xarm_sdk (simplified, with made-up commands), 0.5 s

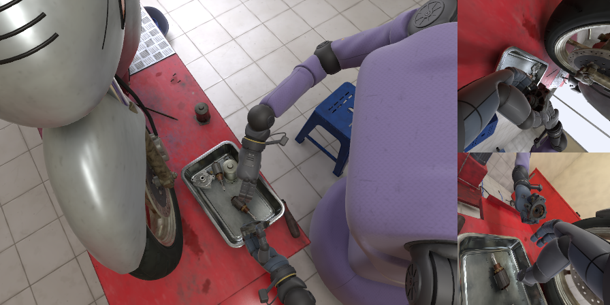R 539 45 505, 13 30 -94, -1 95 31, 61, tips 17 2 105, 26 78 107, 7 78 107. L 496 165 541, 46 -80 40, -45 18 87, 45, tips 18 -9 105, 26 -70 107, 7 -70 107. Camera 477 342 1386, 14 -40 -91, -97 -23 -5
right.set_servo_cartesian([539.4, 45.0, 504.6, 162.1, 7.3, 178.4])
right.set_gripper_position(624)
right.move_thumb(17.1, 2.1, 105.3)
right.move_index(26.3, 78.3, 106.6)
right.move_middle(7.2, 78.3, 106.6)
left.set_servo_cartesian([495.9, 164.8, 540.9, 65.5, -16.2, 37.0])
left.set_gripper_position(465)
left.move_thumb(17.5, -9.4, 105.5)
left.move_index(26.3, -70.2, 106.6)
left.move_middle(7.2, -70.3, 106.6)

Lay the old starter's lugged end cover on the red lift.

right.set_servo_cartesian([507.4, 55.8, 548.7, 162.5, 23.8, 191.8])
right.set_gripper_position(629)
right.move_thumb(17.0, 2.1, 105.3)
right.move_index(26.3, 79.0, 106.7)
right.move_middle(7.2, 78.5, 106.6)
left.set_servo_cartesian([496.0, 164.9, 541.0, 65.5, -16.2, 37.0])
left.set_gripper_position(308)
left.move_thumb(17.6, -42.5, 97.5)
left.move_index(26.3, -46.3, 99.6)
left.move_middle(7.2, -56.4, 103.6)
